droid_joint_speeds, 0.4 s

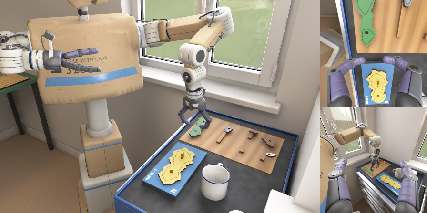R joints 53 36 -25 144 -53 -2 -165, 280 -7 394, 12 99 -7, 99 -12 -8, 126, tips 0 -74 146, 0 74 147. L joints 114 45 -125 120 -73 6 19, 323 343 84, -4 11 -99, 78 62 3, 39, tips 0 29 130, 0 -26 131. Torso joints 638. Base. Camera 1065 -91 649, -82 31 -49, 36 93 0

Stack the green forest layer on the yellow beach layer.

[-0.01, 0.00, 0.00, -0.01, 0.00, 0.01, -0.01, 0.00, 0.000, 0.000, 0.000, 0.000, 0.000, 0.000, 0.22, 1.08, -0.24, 0.41, -0.08, -0.32, -0.53, 0.71, 0.000, 0.001, -0.002, 0.000, 0.000, 0.000, 0.001, 0.000, 0.000, 0.000]
